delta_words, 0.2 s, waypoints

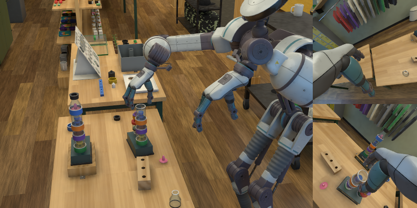R -86 845 1679, 0 100 0, -88 0 -48, 75, tips 21 10 153, 34 105 155, 9 105 154. L 187 621 1106, -1 100 -1, 90 1 43, 119, tips 22 14 152, 30 -130 154, 6 -130 154. Base. Camera 1123, 0 45 89, 100 1 0

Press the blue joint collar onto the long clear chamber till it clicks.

R left 11 up 23 away 6 cw 1 open 2t500500500i500500500m500500500 L right 0 B500500500
